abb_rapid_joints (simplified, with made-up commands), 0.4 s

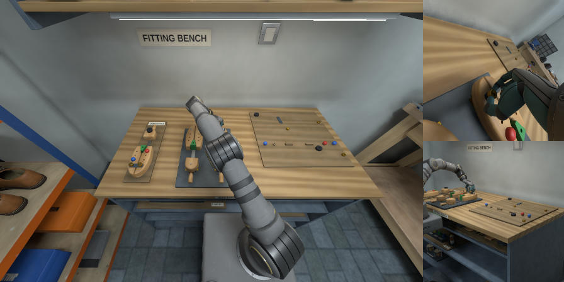R joints -36 54 -21 55 -20 77 100, 586 134 59, 0 0 -100, 30 -95 0, 5, tips 14 26 90, 15 50 93, 6 37 53. Torso joints 474. Base. Head 0 49. Camera 18 159 623, 65 0 -76, 0 -100 0
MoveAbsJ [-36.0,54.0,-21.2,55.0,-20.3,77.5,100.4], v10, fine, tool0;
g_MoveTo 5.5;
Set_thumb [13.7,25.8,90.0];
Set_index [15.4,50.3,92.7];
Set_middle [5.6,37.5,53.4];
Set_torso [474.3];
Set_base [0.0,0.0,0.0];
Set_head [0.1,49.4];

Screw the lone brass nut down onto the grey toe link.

MoveAbsJ [-36.9,49.5,-20.8,61.9,-22.7,70.6,95.3], v80, fine, tool0;
g_MoveTo 4.4;
Set_index [15.4,50.3,92.8];
Set_middle [5.6,37.0,54.0];
